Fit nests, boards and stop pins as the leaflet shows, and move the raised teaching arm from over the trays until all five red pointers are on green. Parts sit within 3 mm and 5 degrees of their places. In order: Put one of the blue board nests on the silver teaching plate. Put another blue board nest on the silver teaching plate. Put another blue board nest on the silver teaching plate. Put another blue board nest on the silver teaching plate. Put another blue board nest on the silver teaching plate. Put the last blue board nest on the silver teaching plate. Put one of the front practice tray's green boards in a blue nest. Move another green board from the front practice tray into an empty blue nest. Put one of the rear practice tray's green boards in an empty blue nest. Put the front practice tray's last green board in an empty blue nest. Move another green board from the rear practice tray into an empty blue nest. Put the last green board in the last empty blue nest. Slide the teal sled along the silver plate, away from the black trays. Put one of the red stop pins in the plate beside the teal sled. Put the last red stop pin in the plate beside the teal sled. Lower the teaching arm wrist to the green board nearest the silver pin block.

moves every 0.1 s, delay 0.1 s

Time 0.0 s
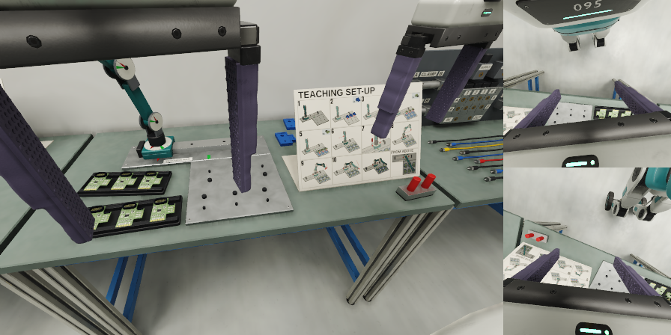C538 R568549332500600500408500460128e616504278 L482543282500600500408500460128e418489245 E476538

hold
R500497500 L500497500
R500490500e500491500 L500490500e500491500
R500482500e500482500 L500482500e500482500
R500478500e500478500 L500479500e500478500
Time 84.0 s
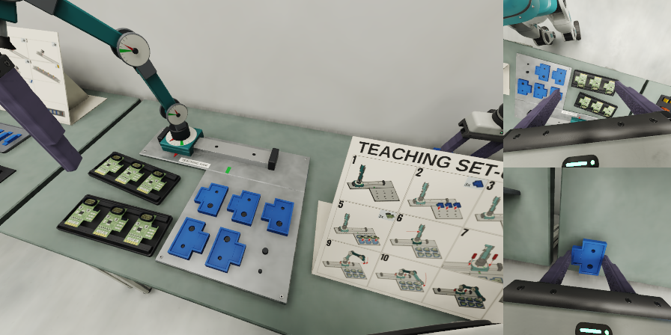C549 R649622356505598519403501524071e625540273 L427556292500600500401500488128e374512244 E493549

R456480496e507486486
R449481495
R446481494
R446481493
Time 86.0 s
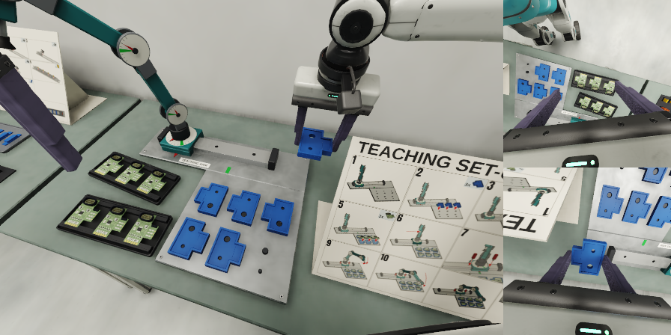C549 R535588337506598520404501528071e600515292 L427556292500600500401500488128e374512244 E493549

R463514464e477497511
R471521459499500501500e480500509
R477526456
R482529455
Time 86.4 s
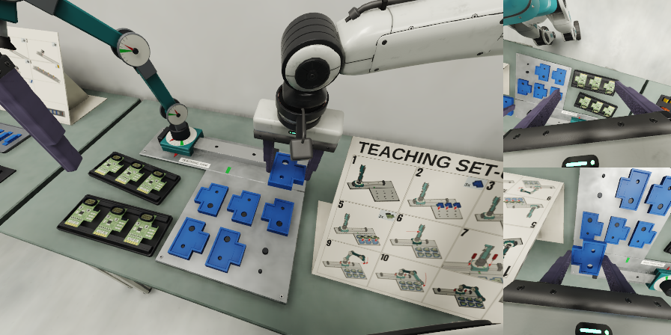C549 R520596320506598520404500528071e589513297 L427556292500600500401500488128e374512244 E493549

R485530455
R487531455500501500500
R488531455
R489531456e468512510
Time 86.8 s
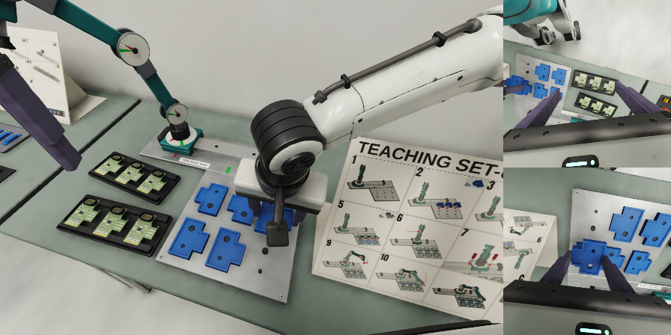C549 R513609301506598520404500529071e580517302 L427555292500600500401500488128e374512244 E493549

R491528463e470512508
R493523473
R497515484
R499508494
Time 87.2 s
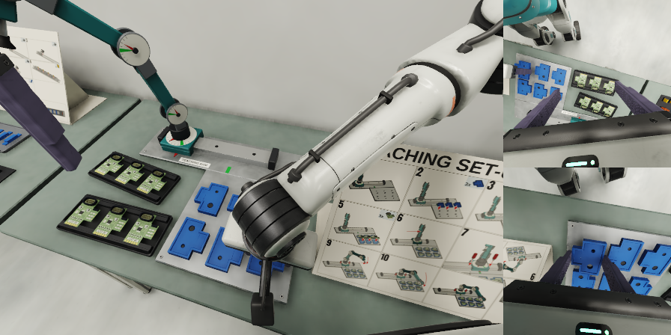C549 R509620286506598520404500529071e566523305 L427555292500600500401500488128e374512244 E493549

R500503499
hold
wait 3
R499501500
R499502500
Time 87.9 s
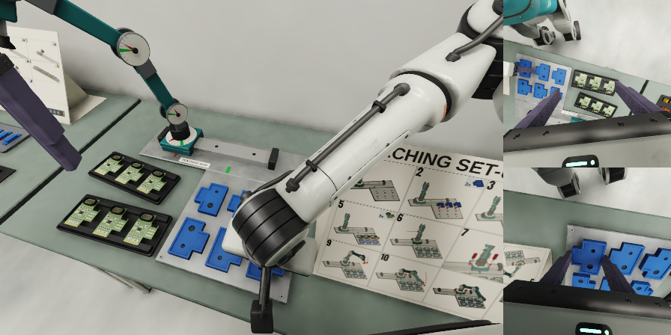C549 R509622286506598519404500529071e565525306 L427555292500600500401500488128e374512244 E493549

R500502500
R500502500
R500504500
R500505500
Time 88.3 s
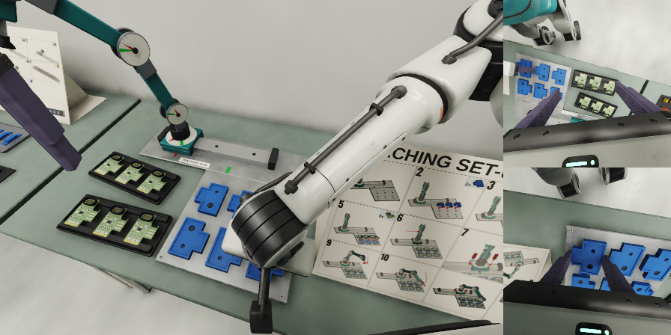C549 R509623285506598519404500529071e565525306 L427555292500600500401500488128e374512244 E493549

R500504500
R500504500
R500504500
R500503500
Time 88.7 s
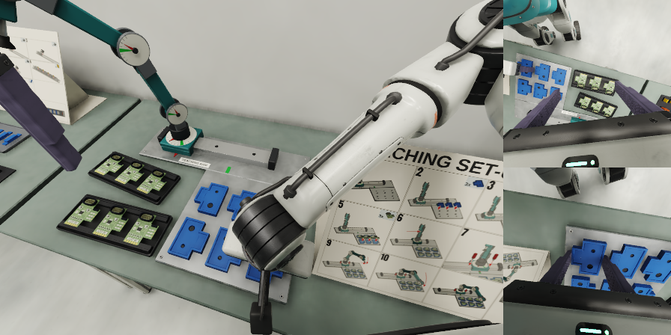C549 R509625285506598519404500529071e564527306 L427555292500600500401500488128e374512244 E493549

hold
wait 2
R500501500500500500510
R500501500500500500507
hold
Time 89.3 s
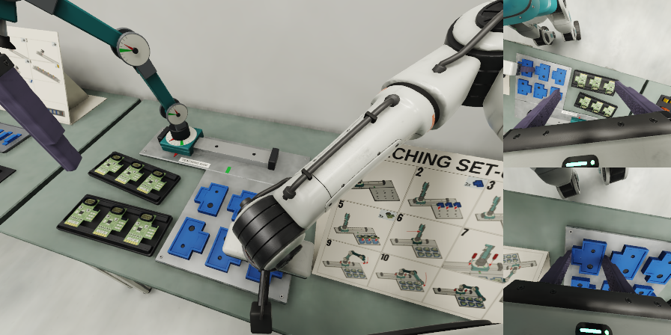C549 R509625286506598519404500529071e564527306 L427555292500600500401500488128e374512244 E493549

hold
hold
hold
hold
hold
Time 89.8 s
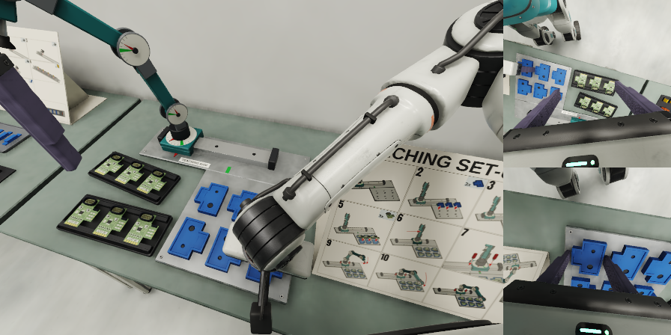C549 R509626285506598519404500529078e564527306 L427555292500600500401500488128e374512244 E493549

R500496500 L499508503500496500500
R500490500 L497517507500491500460
R501481501 L494531512500484500460
R503473503 L492542518500477500460
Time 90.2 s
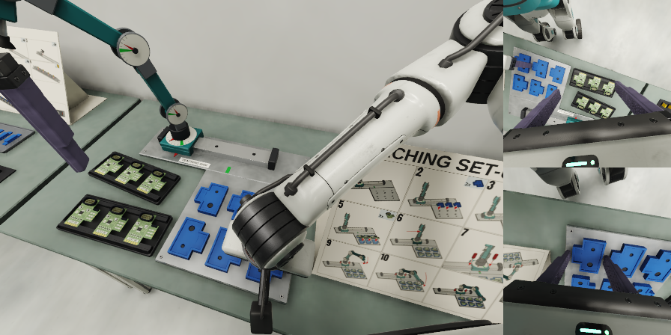C549 R509623285506598519404500529078e565526306 L426561294500600500402500479128e374513245 E493549

R510466507 L491549520500473500500e497513504
R517461510 L491551521501472500500
R523458513 L491551522501472500460
R527457515e546477479 L491552522501472500460
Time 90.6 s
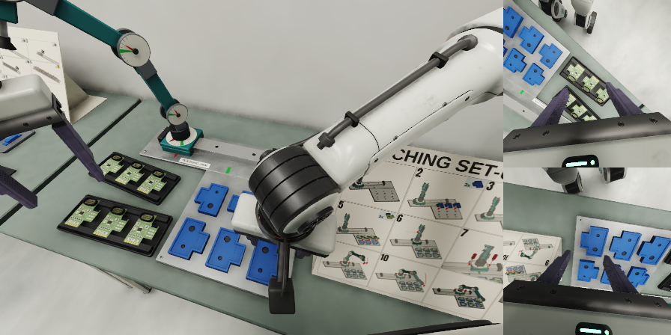C549 R515607289506598519404500529078e574517303 L422583303500600500419500442088e372520247 E493549

R529456516e547480475 L491552522501472500460
R530456515e546487474 L491551522501473500460
R532457514e543490472 L491549521501474500500
R533458514 L492546519501475500500
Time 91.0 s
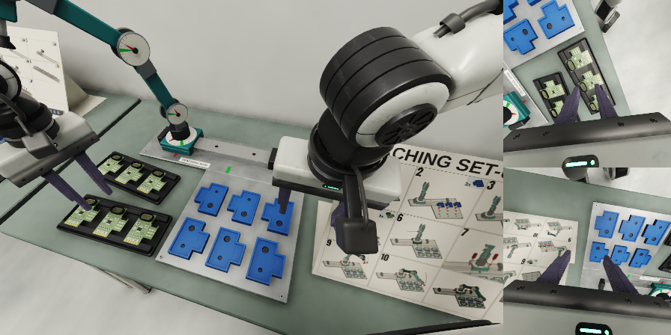C549 R527587295505598519404499529078e595509292 L418605313500600499449500414036e374527252 E493549

R534458515 L494535515501481500500
R535459515 L496522510501488500500
R536460516 L498510505501494500500
R537463518
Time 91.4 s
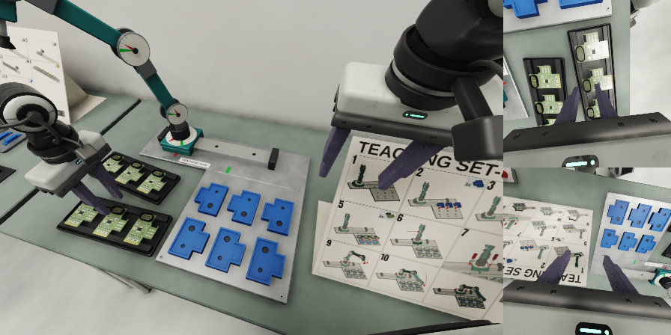C549 R542569301505598519404499528078e612508279 L416618318500600500472500404036e376532257 E493549

R539469522
R541477525
R542489529e515511485
R542502530e514514487
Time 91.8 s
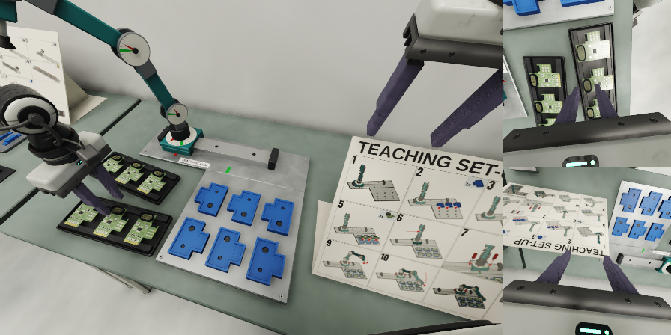C549 R559557311505598519404499528078e621513270 L416619318500600500473500404036e376532257 E493549

R542516530e514519488
R540527528 Le501496501
R538533526
R537536523
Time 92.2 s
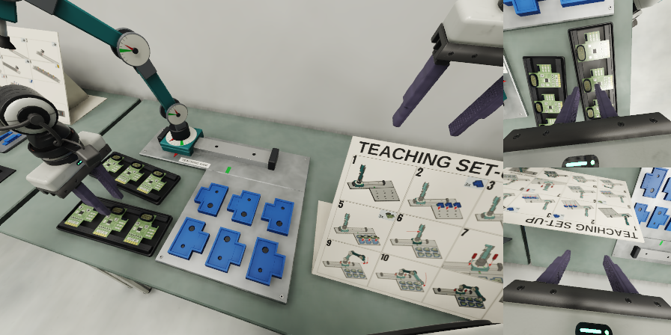C549 R577565323505598519404500528078e627520264 L416619318500600500473500404036e376532257 E493549

R535538521 L500501500
R531536520
R523527515
R515518509
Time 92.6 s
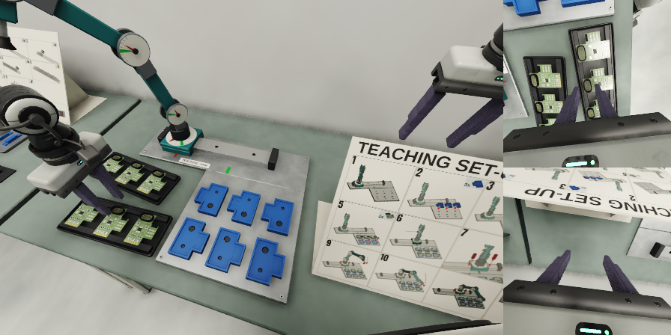C549 R591580331505598519404500529078e631528260 L416619318500600500473500404036e376532257 E493549

R508509504
R503503502
hold
hold
L500502500
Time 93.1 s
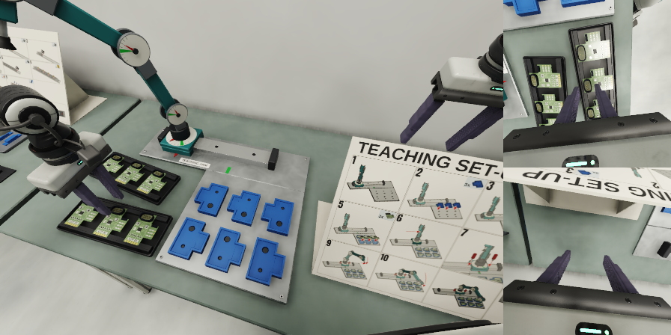C549 R594583333506598519404500529078e632530259 L416619318500600500473500404036e376532258 E493549

L500504499
L501507499
L501509499
L500510499
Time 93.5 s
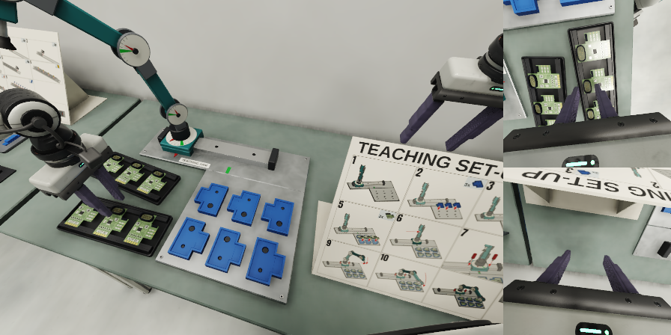C549 R594583333506598519404500529078e632530259 L416620318500600500473500404036e376532258 E493549

L500509500
L500507500
L500504500
L500502500
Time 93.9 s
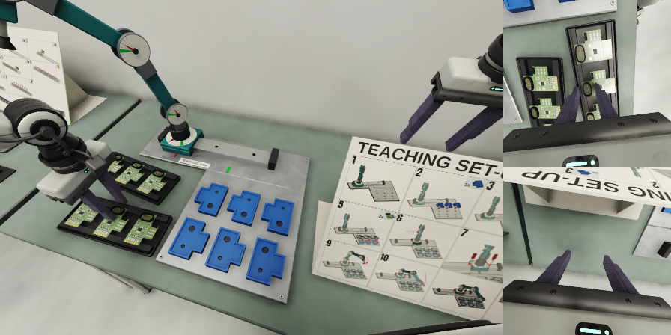C549 R594583333506598519404500529078e632530259 L416624318500600500473500404036e376534258 E493549

L500502500500500500464
hold
hold
hold
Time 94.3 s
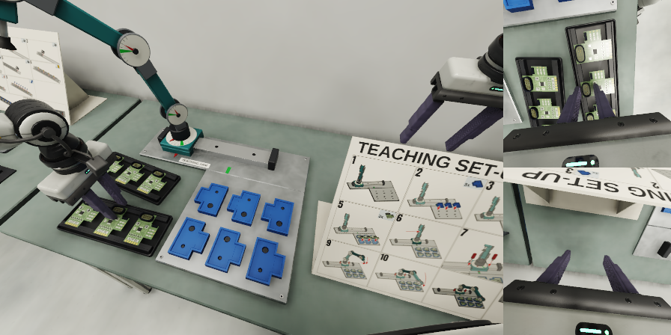C549 R594583333506598519404500529078e632530259 L416624318500600500473500404021e376534259 E493549

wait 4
L500499500
L500495500
L503488500500497500500
L507484499500493500500
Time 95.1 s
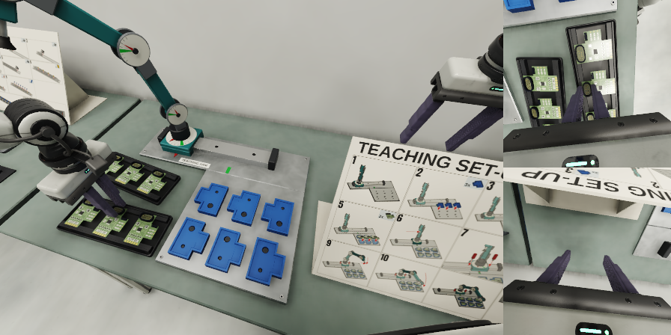C549 R594583333506598519404500529078e632530259 L416624318500600500473500404020e376534258 E493549

L516485498500485500500
L525487497500478501500
L532491497501472501500
R500500500 L535496497501469500500e512494515
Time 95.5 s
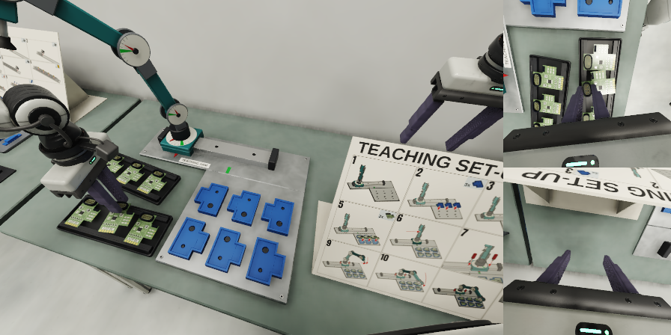C549 R594583333506598519404500529078e632530259 L423617317500600500494500400020e378531260 E493549

L536498496501468499500e515493517
L536499496501468499500
L536500496501467500500
L537501496501467500500
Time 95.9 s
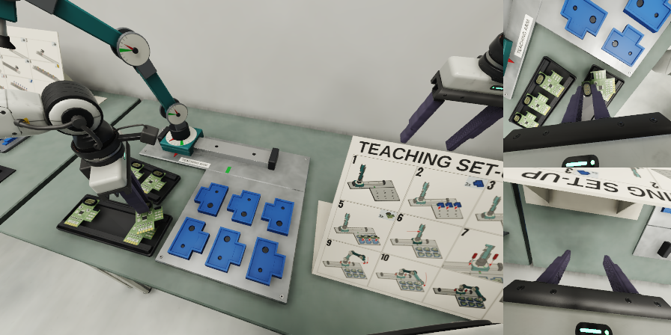C549 R594583333506598519404500529078e632530259 L439616315499600502541502409020e384528267 E493549

L537500496501467499500
L537500496501467499500
L536500496501467499500
L536500496502467500500e526496518
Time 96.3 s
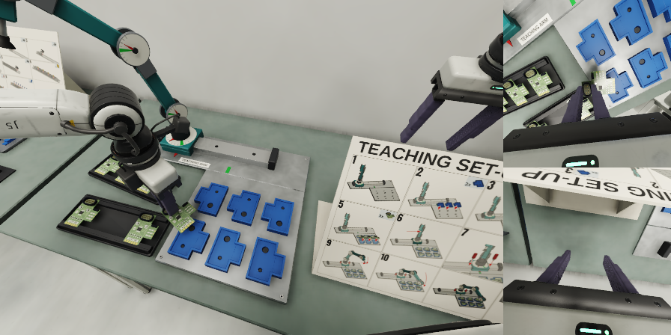C549 R594583333506598519404500529078e632530259 L455616313498600502580503440020e394527276 E493549

L537500496502467500500e529495518
L537500497502468499500e529496516
L536500497502468498500
L536499496502467499500
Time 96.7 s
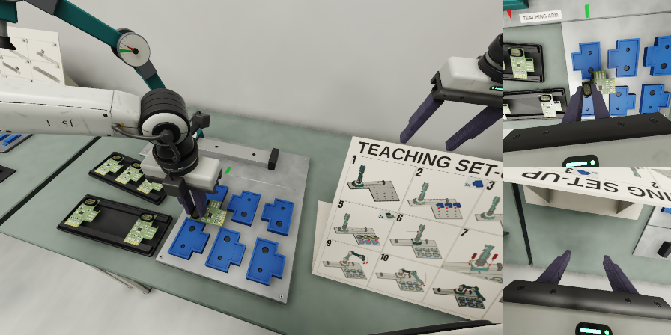C549 R594583333506598519404500529078e632530259 L471616312497600504599504485020e406526284 E493549

L537499496501467499500
L537500496502468499500
L536500496502468498500
L536500496502467498500
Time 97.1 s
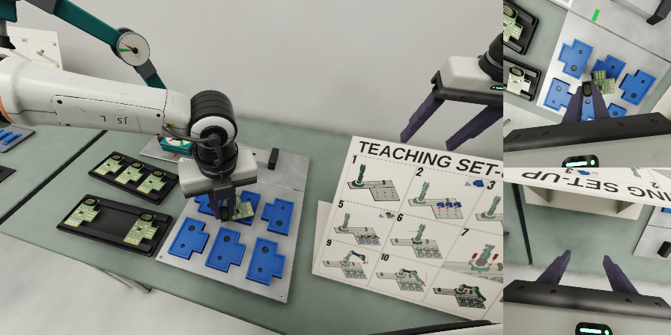C549 R594583333506598519404500529078e632530259 L487616310496600504594502533020e420525289 E493549

L536500496502467499500
L536501496502467499500
L536502496503468498500
L535504497503469498500
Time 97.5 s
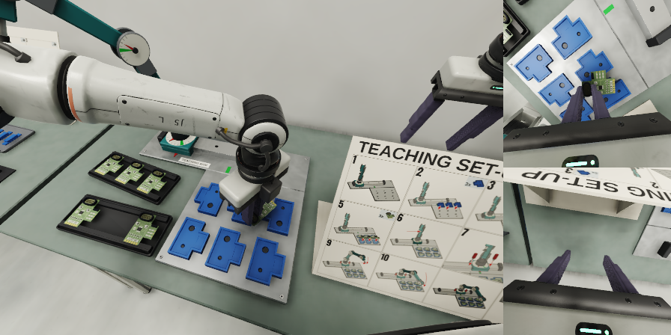C549 R594583333506598519404500529078e632530259 L503616308495600505567499575020e435526292 E493549

L529506497502474498500
L521508498501481499500e523502499
L511507499501490499500
L504504500501496499500
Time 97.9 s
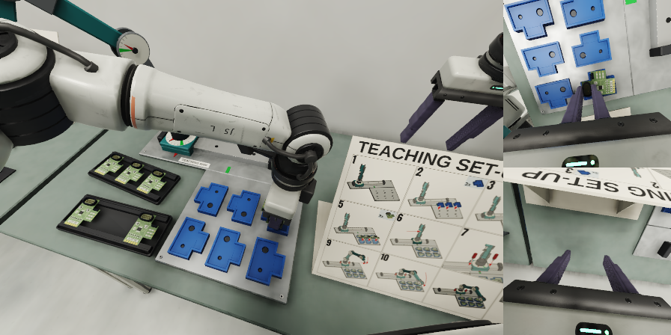C549 R594583333506598519404500529078e632530259 L516618306495600506533496594020e448527292 E493549

L501502500
hold
hold
hold
hold
